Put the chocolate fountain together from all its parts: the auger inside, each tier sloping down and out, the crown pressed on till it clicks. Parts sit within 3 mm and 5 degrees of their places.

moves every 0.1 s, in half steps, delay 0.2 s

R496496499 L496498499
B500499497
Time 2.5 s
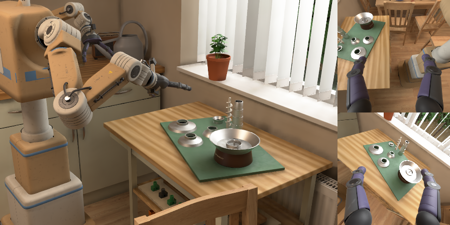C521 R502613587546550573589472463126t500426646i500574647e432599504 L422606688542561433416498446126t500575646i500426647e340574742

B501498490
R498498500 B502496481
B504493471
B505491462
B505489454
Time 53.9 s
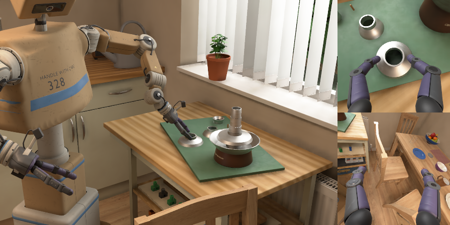C521 R439630456586550501517472406126t500426646i500574647e333619470 L524683646566575504506500400058t500538646i500462646e472594692

Lt500495500i500505500
Lt500495500i500505500
L500498500t500499500i500505500
Lt500493498i500510498
Lt500481494i500528491
Lt500469488i500543481
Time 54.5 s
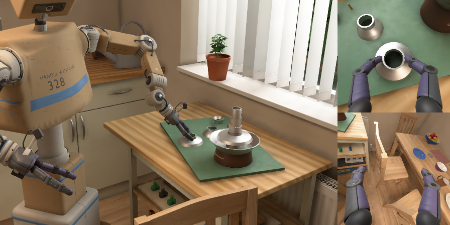C521 R438630456586550501517472406126t500426646i500574647e333619470 L525683646566575504506500400048t500532646i500467647e473594692

L498500502t500467487i500545479
Li500546478
L498500502
L498496502
L498482502
L502462500498502500500
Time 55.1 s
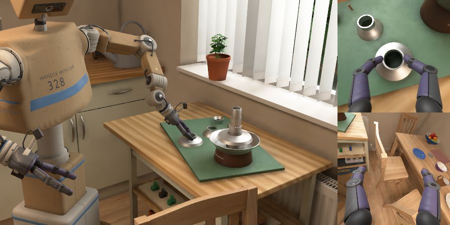C521 R438630456586550501517472406126t500426646i500574647e333619470 L525683646566575504505501400044t500530645i500469646e473594692

L507436495498504500500
L512414490500506500500
L517402482500508500500
L523396477500510500500e513450492
L530396474502512500500
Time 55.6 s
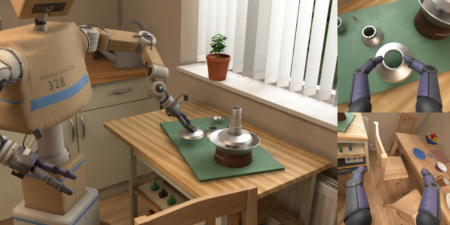C521 R438630456587550501517472406126t500426646i500574647e333619470 L527668644566575501502500400044t500530645i500469646e472587694

L535398469502512500500
L538402463502512500500
L540406459500512500500
L545410454500512500500
L552416449500514500500
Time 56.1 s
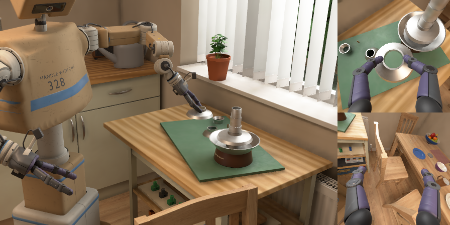C521 R439630456587550500517472406126t500426646i500574647e333619470 L536643636566575493490500401044t500530645i500469646e476575690

L557430443500512500500
L563440438500512498500
L566458431500512498500
L568476431500510498500e525486423
L561496438500508498500e521492424
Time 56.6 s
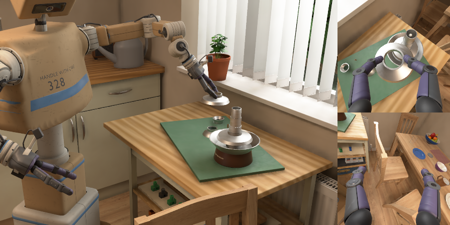C521 R439630456586550500517472406126t500426646i500574647e333619470 L552624620564575486478500402044t500530645i500469646e483567675

L552508449500506498500
L533512466
L519510480498502498500
L509506493
hold
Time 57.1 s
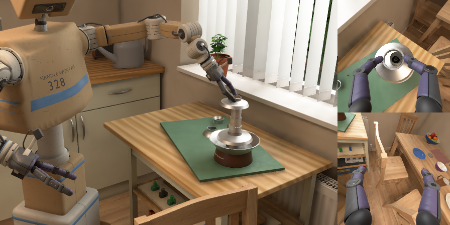C521 R439630456586550500517472406126t500426646i500574647e333619470 L566625606563576483473501404044t500530645i500469646e487567660

hold
hold
hold
hold
hold
L497498506
